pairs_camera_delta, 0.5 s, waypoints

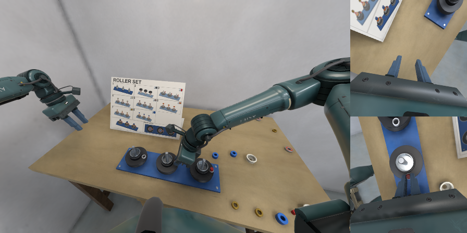R 9 176 463, -34 70 63, 22 -60 77, 10. L -416 34 519, 28 75 60, 7 61 -79, 38. Base. Camera 492, 0 -79 -61

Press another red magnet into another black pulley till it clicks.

R: rotation rx=-0.1 ry=+0.1 rz=-0.1 grip=+15 | L: position x=+0 y=+0 z=+0 rotation rx=+0.2 ry=-0.4 rz=-0.4 | base forward=+0 left=+0 turn_left=+0.0
